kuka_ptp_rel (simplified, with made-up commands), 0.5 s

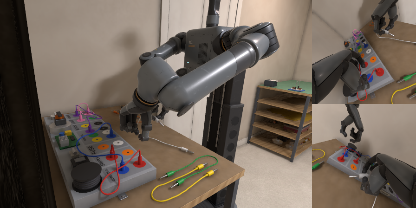R joints 69 4 -92 92 13 -88 106, 471 225 136, 27 6 -96, 96 11 27, 0, tips 15 35 107, 25 56 109, 6 45 63, -14 43 56. L joints 62 73 -85 56 -34 68 80, 595 381 154, 0 0 -100, -24 97 0, 9, tips 17 -28 107, 26 -64 109, 6 -44 75, -13 -40 67. Torso joints 752. Base. Camera 762 864 408, -40 -87 -28, -91 41 4

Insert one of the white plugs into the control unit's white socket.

R: PTP_REL {A1 6.96, A2 4.39, A3 -5.95, A4 -0.99, A5 -1.56, A6 -3.98, A7 -9.55}
R: SET_thumb({thumb_x -0.6, thumb_y -4.8, thumb_z 3.3})
R: SET_index({index_x 1.0, index_y 4.0, index_z 3.5})
R: SET_ring({ring_x -0.2, ring_y 0.4, ring_z 0.2})
L: PTP_REL {A1 0.05, A2 0.11, A3 0.02, A4 0.13, A5 -0.03, A6 0.01, A7 0.07}
L: GRIP(9.9)
